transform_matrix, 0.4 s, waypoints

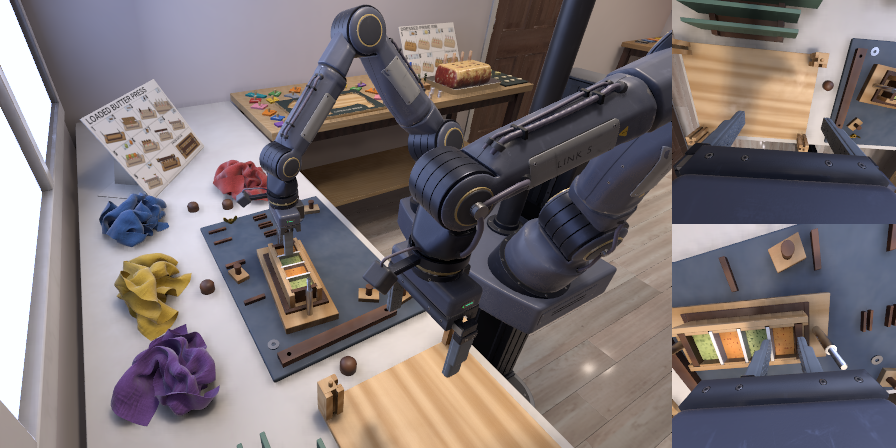R 482 -212 891, 1 0 -100, -13 -99 0, 37. L 471 251 1064, 0 0 -100, 0 -100 0, 110. Base. Camera 743 493 1486, -40 -71 -58, -88 48 2
right matrix: 0.992 -0.127 0.007 0.482 -0.127 -0.992 0.001 -0.212 0.007 -0.002 -1.000 0.891; gripper: 0.037
left matrix: 1.000 0.000 -0.001 0.471 0.000 -1.000 0.000 0.251 -0.001 0.000 -1.000 1.064; gripper: 0.110
base: 0.000 0.000 0.000

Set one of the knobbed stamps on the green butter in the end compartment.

right matrix: 0.992 -0.126 0.009 0.481 -0.126 -0.992 0.001 -0.209 0.009 -0.002 -1.000 0.899; gripper: 0.040
left matrix: 1.000 0.000 0.000 0.471 0.000 -1.000 0.000 0.251 0.000 0.000 -1.000 1.064
